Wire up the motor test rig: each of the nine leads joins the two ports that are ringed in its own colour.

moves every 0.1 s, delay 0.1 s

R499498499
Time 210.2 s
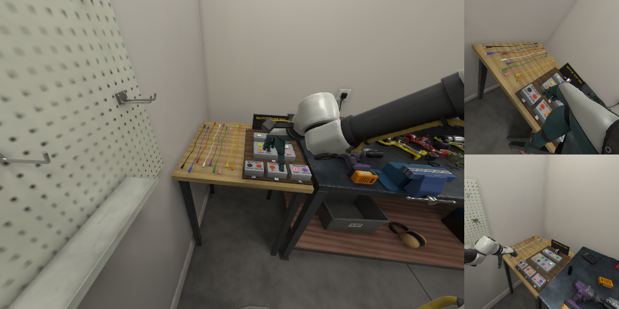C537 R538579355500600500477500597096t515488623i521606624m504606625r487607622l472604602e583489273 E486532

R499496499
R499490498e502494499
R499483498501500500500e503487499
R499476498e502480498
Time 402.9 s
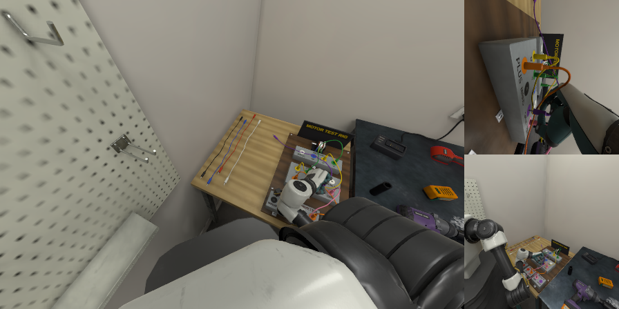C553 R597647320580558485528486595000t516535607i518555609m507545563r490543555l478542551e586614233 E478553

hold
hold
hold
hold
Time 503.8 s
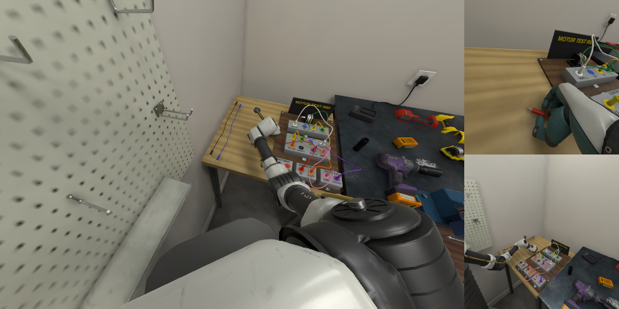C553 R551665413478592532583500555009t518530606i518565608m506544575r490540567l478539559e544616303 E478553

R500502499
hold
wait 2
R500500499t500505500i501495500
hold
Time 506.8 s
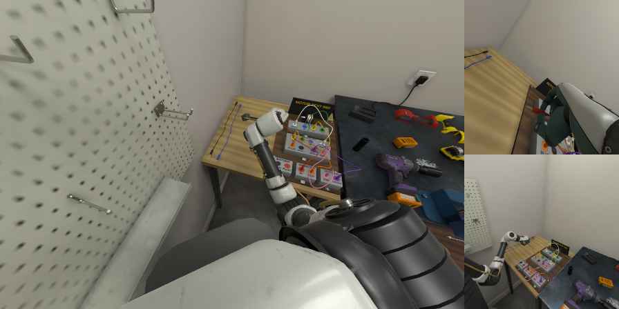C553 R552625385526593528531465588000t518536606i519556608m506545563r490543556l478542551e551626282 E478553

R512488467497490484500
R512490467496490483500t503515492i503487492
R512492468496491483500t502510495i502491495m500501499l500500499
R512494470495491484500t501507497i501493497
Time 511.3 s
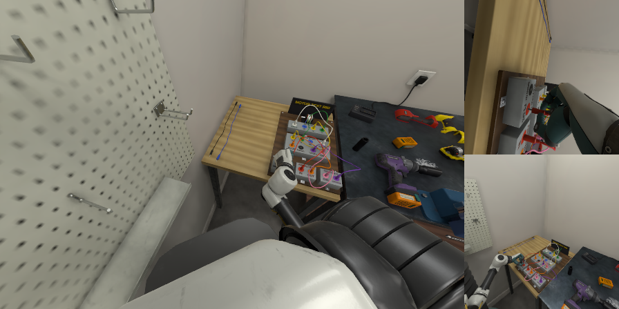C553 R568646350574559533463494593000t519536606i519556608m506545563r490543556l478542550e570625239 E478553

hold
Rt503520487i505481485
R498500500t503523485i505479483
R498501500500502500500i505478482
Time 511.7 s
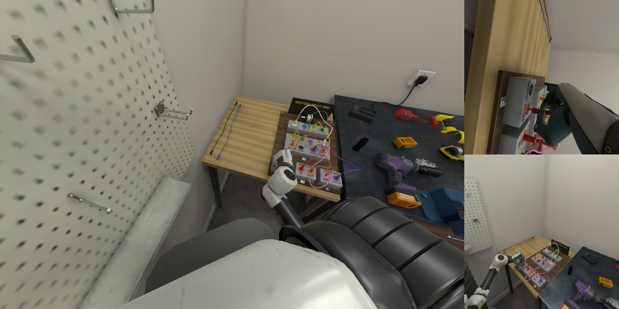C553 R568646350574559533463495593000t518536606i518556608m506545563r490543556l478542550e570625239 E478553

R498502500500503500500
R498503500500504500500i506478482
R499503500499505500500
R498503500499506500500
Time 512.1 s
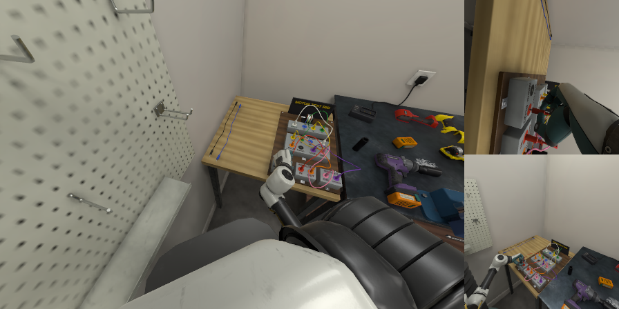C553 R568647350576559529468494595000t518536606i518556608m506545563r490543556l478542550e567626240 E478553

R498504500500506500500
R499505500500505500500
R499504500
R500503500499501500500t504524484i506476482
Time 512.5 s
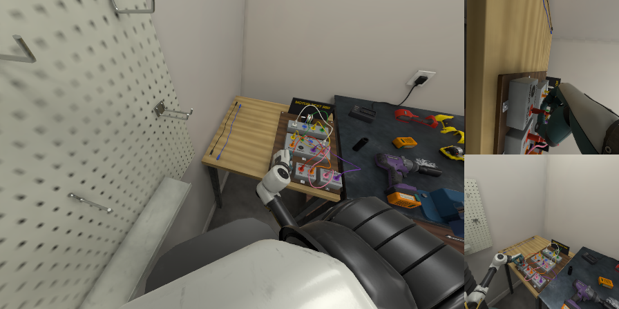C553 R568648350577559524474494597000t517536606i518556608m506545563r490543556l478542550e564628241 E478553

hold
R499502500
hold
hold
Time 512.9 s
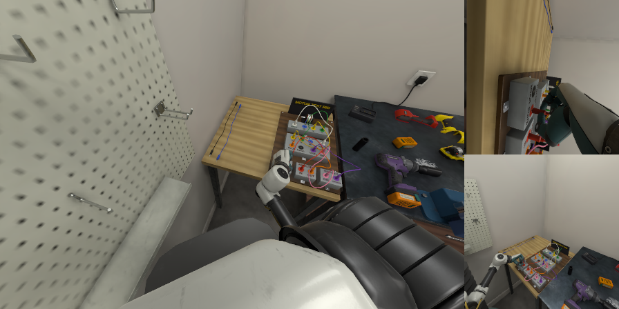C553 R568649350577559524475494597000t517536606i518557609m506545563r490543556l478542550e563628242 E478553

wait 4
R500504499501499500500t504524482i506476480
R500505499502496500500
R500507498503491501500
R500507498503487501500
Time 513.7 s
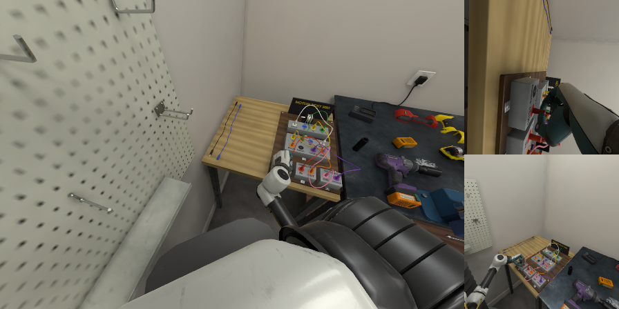C553 R568649350577558526472493596000t517537606i518557609m506545563r490543556l478542550e565627240 E478553

R500507498501486501500t505524483
R500506499500487500500
R500506499499491500500
R499506499499496500500
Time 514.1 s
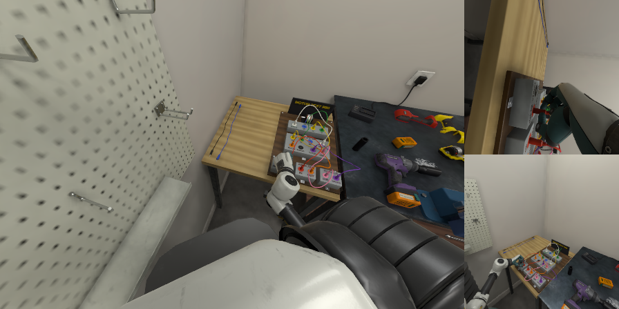C553 R568650350570557543455489589000t516537605i518557609m506545563r490543556l478542550e576622237 E478553

hold
R499506500499499500500
hold
hold
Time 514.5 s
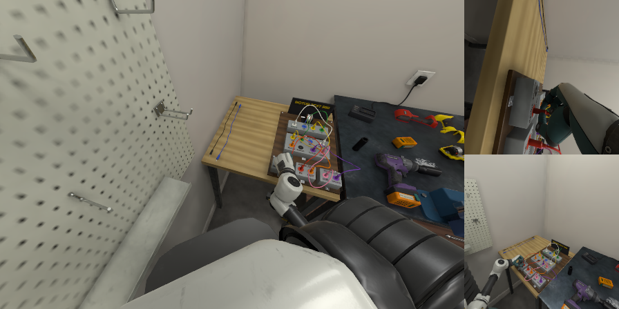C553 R568650350568557546451489587000t516537605i518557609m506545563r490543556l478542550e579620236 E478553

hold
R500502500t505521486i506477482m500500501r500500501l500500501
R500499500t503511493i503488490m500499505r500499502l501498502
Rt502497499i500502497m500499509r500499505l501497505
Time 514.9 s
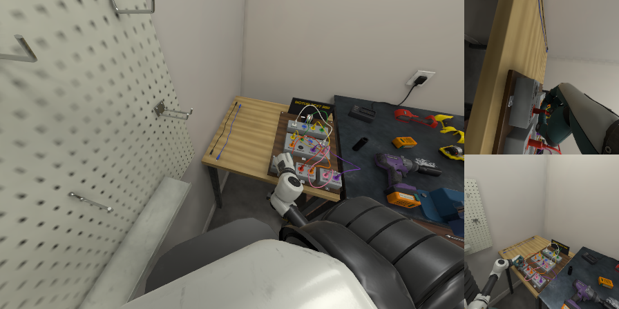C553 R568649350568558545451489587000t516537606i518557609m506545563r490543556l478542551e579620236 E478553

R499498499t501492501i499507498m500500507r500498505l501498508
Rt501491502i499508500m500500505r500499504
Ri499507501m500499503
Rt501498500i500502500m500500502r500500502
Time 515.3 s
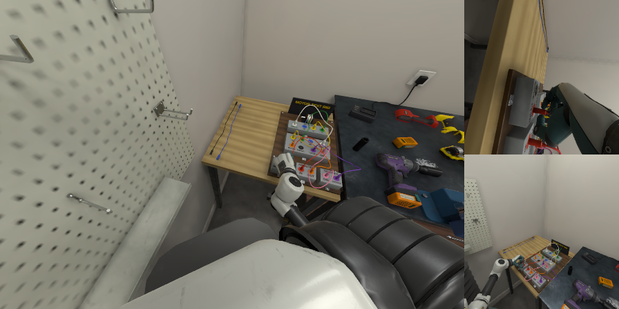C553 R568649349568558545451489587009t517529607i518564607m507544572r490541562l479539559e579620235 E478553

Rt500501500m500500502r500500502
Rr500500502
Ri500499500r500500502
R499500502
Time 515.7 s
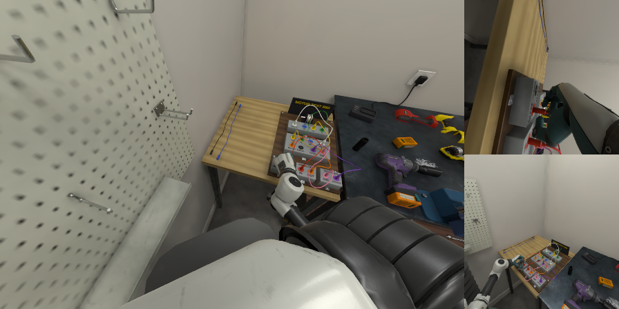C553 R568649349568558545451489587010t517529607i518565607m507543574r490541564l479539559e579620235 E478553

R498500503r500499501
Rr500499501
hold
hold
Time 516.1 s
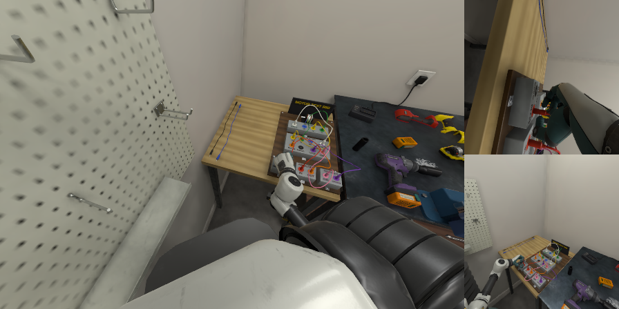C553 R568649350568558545451489587009t517530607i518565607m507543574r490540566l479539559e579620236 E478553

hold
hold
hold
hold
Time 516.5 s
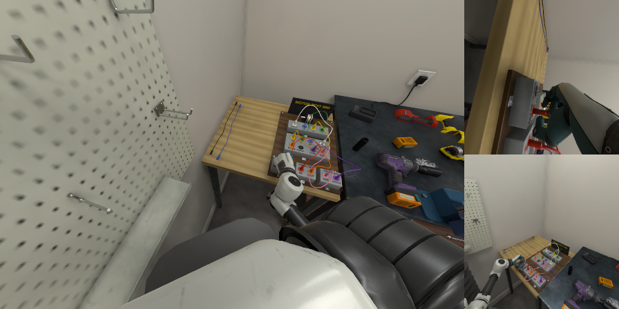C553 R568649350568558545451489587009t517530607i518565607m507543574r490540566l479539559e579620236 E478553

hold
hold
R493487499
R487473498499500501500
R482461501498499504500
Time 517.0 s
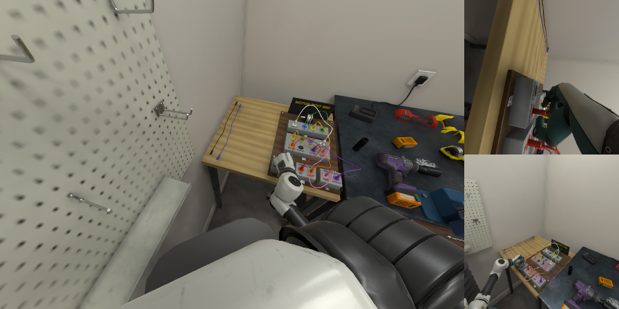C553 R566646350568558545451489587009t517530607i518565607m507543574r490540566l479539559e577621236 E478553

R480458504496498506500
R476458508495496508500
R473462510493494510500
R469472512490492511500
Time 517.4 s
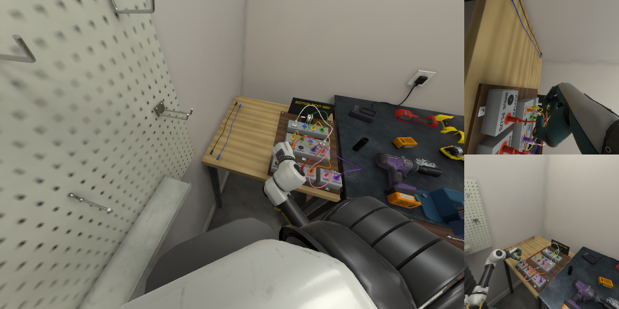C553 R559632351561565544450489586009t517530607i518565607m507543574r490540566l479539559e573624241 E478553

R467483512489490510500
R466494512488490510500
R466501512487490510500
R466507512487490509500
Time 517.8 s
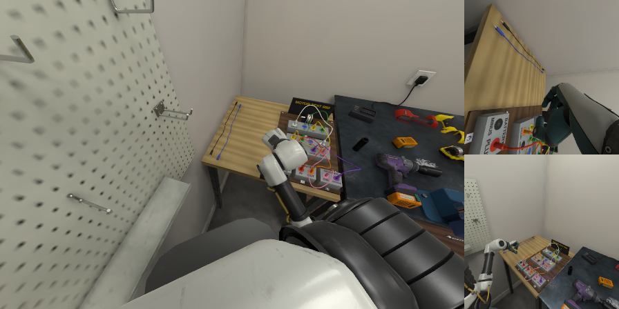C553 R544625356543582539439494579009t517530607i518565607m507543574r490540566l479539559e563628261 E478553

R467511512486490509500
R467514511486491509500
R468515511486491509500
R468517511486490508500
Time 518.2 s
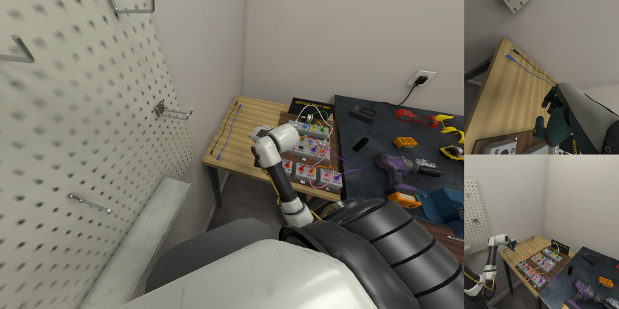C553 R530631361527593526429501570009t517530607i518565607m507543574r490540566l479539559e555628272 E478553

R467517511486490508500
R467518510486491508500
R468519509486491508500
R468519509486491509500
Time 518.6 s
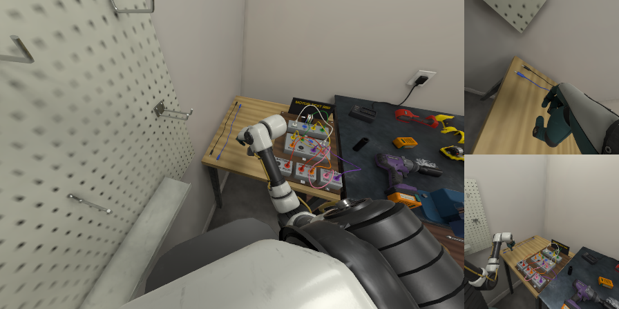C553 R516639365514599509419506559009t517530607i518565607m507543574r490540566l479539559e547626282 E478553

R468519509486491508500
R468519508486491508500
R468520507486491509500
R469520506486491509500
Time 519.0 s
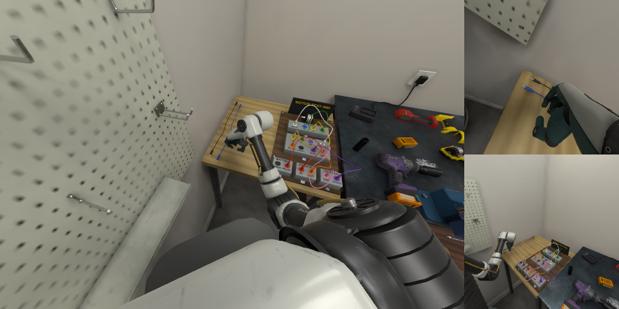C553 R504647367503600491412507547009t517530607i518565607m507543574r490540566l479539559e541624290 E478553

R469520506487491508500
R470519504488492508500
R473518502489494508500
R481516500492496506500
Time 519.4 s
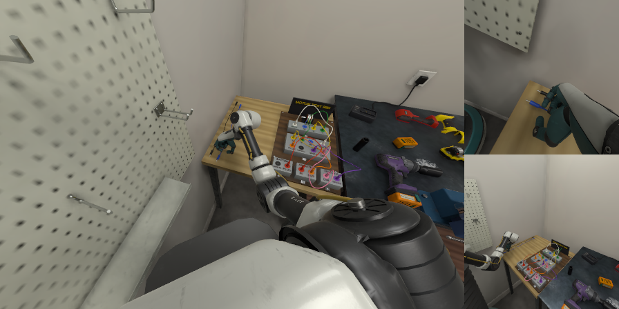C553 R491656369493596471406504534009t517530607i518565607m507543574r490540566l479539559e533617300 E478553

R488514498496497504500
R494509498498498502500
R497503499
hold
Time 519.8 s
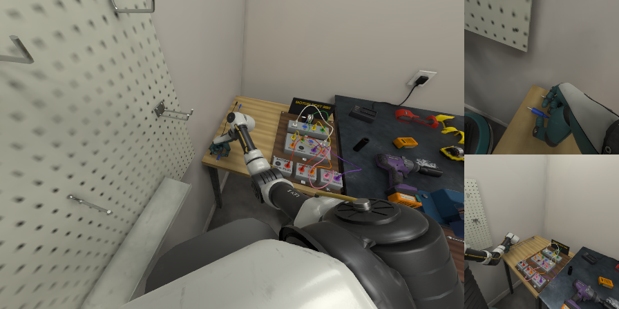C553 R485662369489592462404500529009t517530607i518565607m507543574r490540566l479539559e529613305 E478553

hold
R500499498
hold
hold
hold
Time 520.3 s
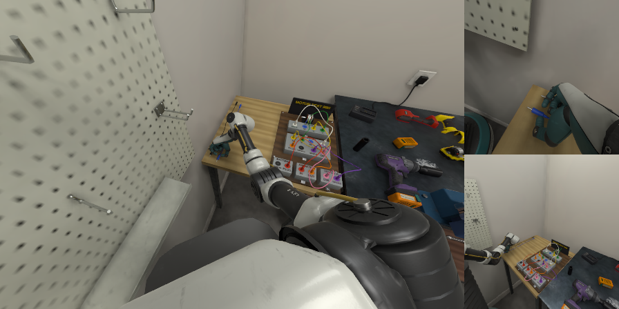C553 R485663369489592463404500529009t517530607i518565607m507543574r490540566l479539559e529613305 E478553

R499499499
R499499499500501500500
R500503498500504500500
R501507497500508500500
R501508498
R501506498
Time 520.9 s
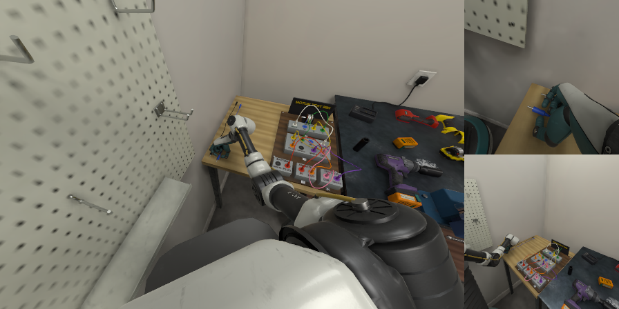C553 R485665369486592463407500536009t517530607i518565607m507543574r490540566l479539559e530615303 E478553

R500502499
hold
hold
R499501499t499504500i500495500
R499502499
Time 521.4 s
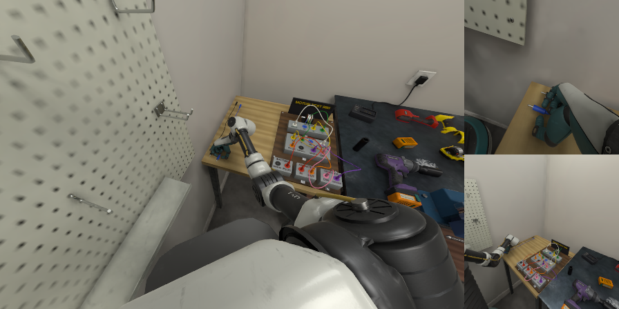C553 R485666369486592463407500536008t518530606i518564607m507543574r490540566l479539559e530615303 E478553

hold
Ri500496500
Rt499502501i500496501
Rt499498501i500496501
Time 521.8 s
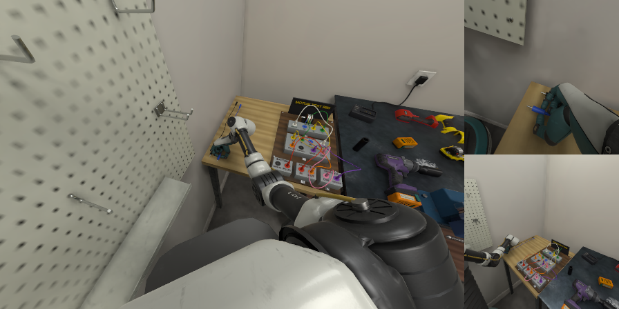C553 R485666369486592464407500536002t518534606i518559607m507543574r490540566l479539559e530615303 E478553

Rt499497500
Rt500503498i501497498m500500499r500500499
Rt500508496i501495496m500500497r500500497l500500497
Rt501512495i502492495l501500497
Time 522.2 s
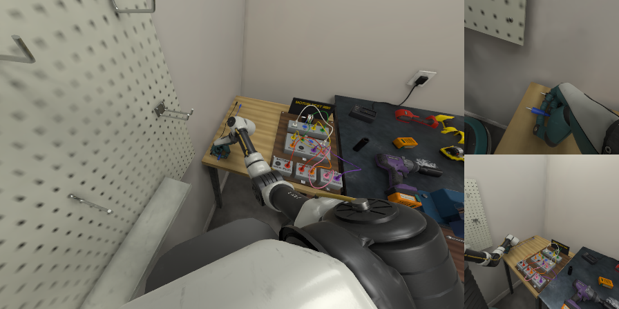C553 R485666369486592464407500536001t518533605i519556607m507543574r490540565l479539559e530615303 E478553

R501499498500501499500t501511495i502491495m500500497r500500497
R505490500501502498500t501513493i502488493m500500497r500500497l501501498
R511480502501503496500t502514493i502487492m500500497l500500498
R521473507502506493500t501511495i500489494m500500497r500500497l500500498
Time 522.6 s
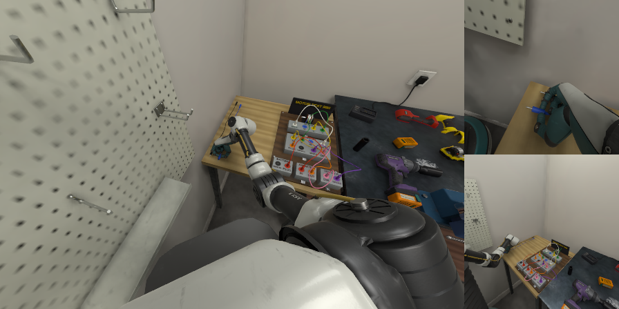C553 R487663370488593465408502539000t518536605i520556607m507543569r490540561l479540555e532616302 E478553

R530472509503509489500t501508496i500491496m500500497r500500497l500500498
R536473510504511487500t501510495i502490495m500500497l500501498
R538473511505512487500t501512494i502488494m500500497r500501498l500501498
R538473510505513487500t502514493i503487492m500500497l500501498
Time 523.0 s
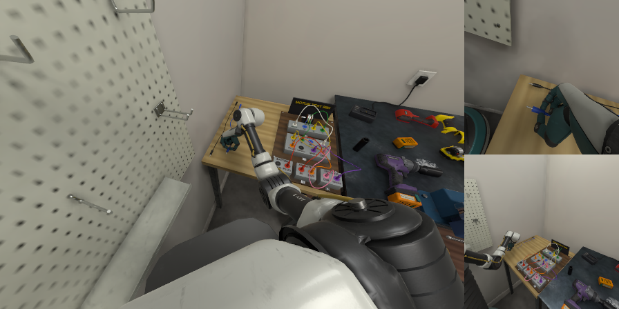C553 R502652375499596471416515553000t518536605i520556607m507544565r490540558l479541553e538617301 E478553

R538473509505513486500t502515492i502485491m500501498r500501498
R539474508505513486500t503515491m500501498r499501499l500501499
R539473508505513487500m500501499r499501499
R539474507505513487500r499502499
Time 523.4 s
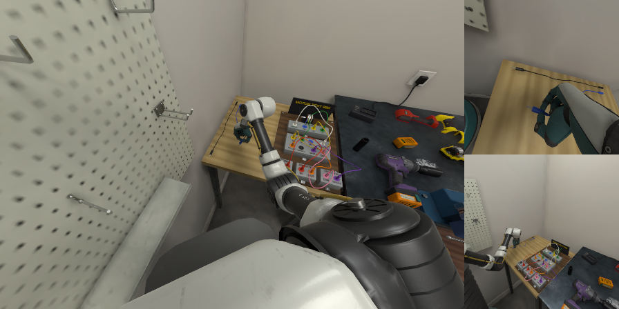C553 R519642379512597477432525569000t518536606i519556608m507545563r490541557l478542551e544616302 E478553

R539474506506513487500
R539475505506513487500
R539476504506513487500t502514492i503487491
R539476504506513487500t501512494i502489493
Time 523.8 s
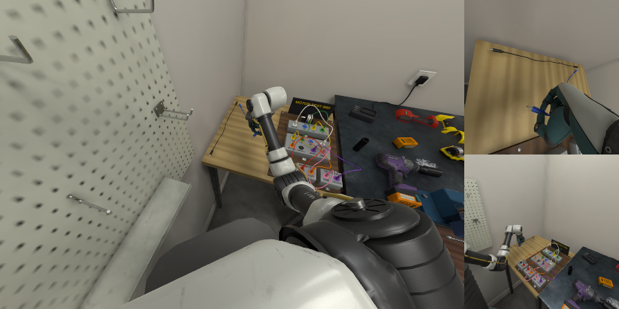C553 R536632382526595482452529583000t518536606i519556608m507545563r490543556l478542551e550615303 E478553

R539477504506513487500t501509495i502491494
R540478504506513487500t501509496
R540480503506513487500t502507496i498493495
R539482502506513488500
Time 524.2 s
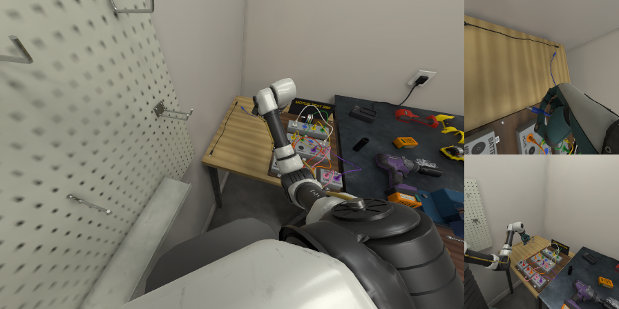C553 R554623384539590483474528592000t518536606i519556608m507545563r490543556l478542551e555613305 E478553

R539484502506514488500
R540487502506514487500t501506497i500493496
R539489502505513487500t501507496
R540492502505513487500t501506497
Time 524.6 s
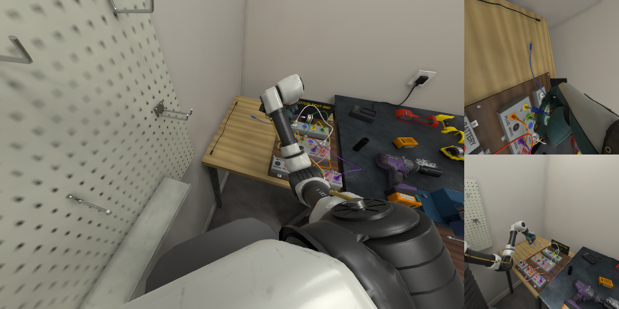C553 R569618385550585482495524597000t518535606i519556608m507545563r490543556l478542551e559611305 E478553

R539495501505513487500t501507497
R539498500505514486500
R538502500505513486500
R538508500505513487500
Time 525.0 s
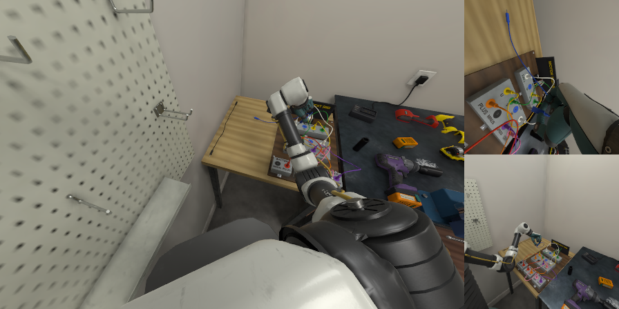C553 R589617386562574475521514597000t519535606i519556608m507545563r490543556l478542551e565610304 E478553

R536514500505513487500t501509496i502491494
R533523499505513487500t501511495i502490493
R530531498505512487500t502512494i503488492
R523538497504510489500t502514493i503487491
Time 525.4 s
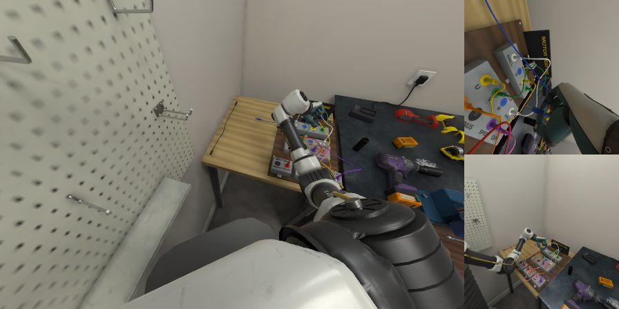C553 R602624386569566468539504592000t519536606i519556608m507545563r490543556l478542551e567610302 E478553

R516541497503507491500t502515492i504485490
R508536497502504494500
R503526497t501513493i503487491
R500514498501500499500t501509496i502491494m500501499r500501499l500500499
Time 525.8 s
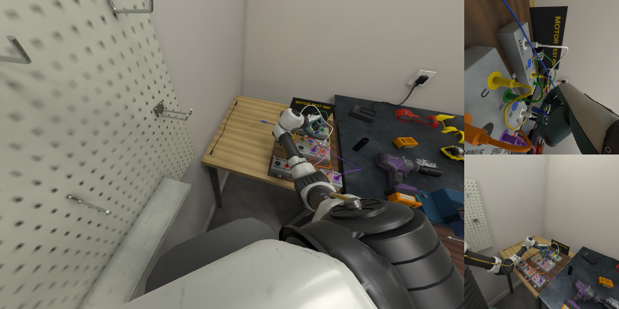C553 R608642385572559464547496588000t519536606i519556608m507545563r490543556l478542551e563613301 E478553

R500505498t500507497i502492496
R500501499
hold
R499498499l501500501
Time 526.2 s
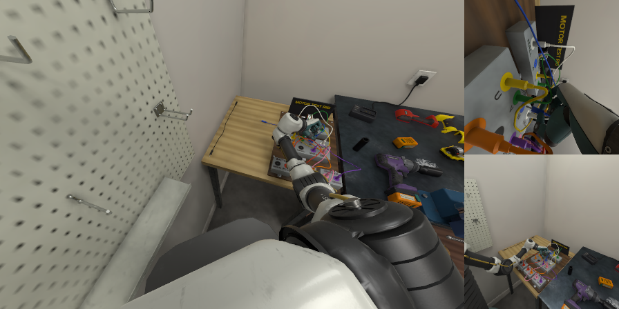C553 R609644385573559464547495588000t518536606i520556608m507546562r490543555l478542550e563614300 E478553

hold
hold
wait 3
R500497497
hold
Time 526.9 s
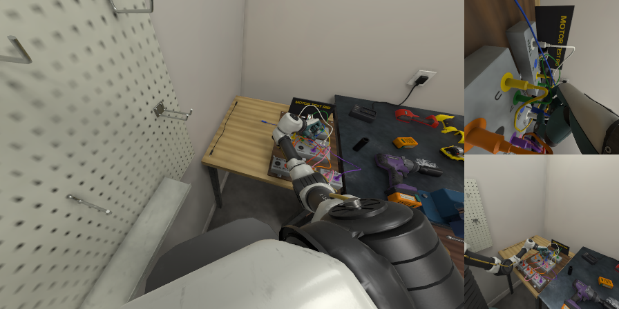C553 R609644384573559464547495588000t518536606i520556608m507546562r490544555l478542551e563614300 E478553

hold
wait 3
R501499497502500499500
R503501496503500498500t500509496i500491495m500499501
R503503497
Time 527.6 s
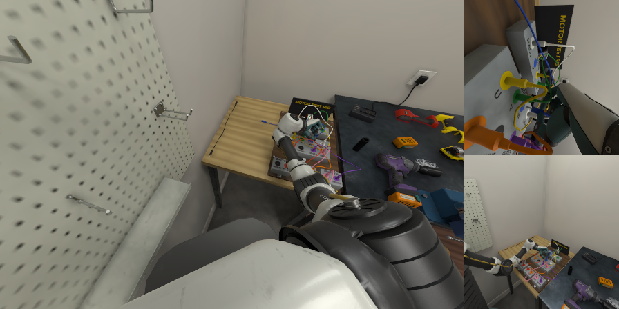C553 R609644384573559465547494588000t518536606i520556608m507546562r490544555l478542551e564614299 E478553

R501504498
R499503499
R499502499
R498501500
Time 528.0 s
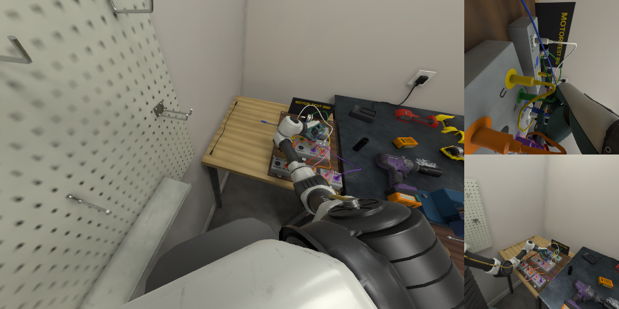C553 R610646383574558466547492588000t518536606i518556608m507545563r490544555l478542551e564614299 E478553

R496501500t501511495i502489494
R494500501t502512493i503487492
R494500502t502514492i503486491
R493500502t503516491i504484489
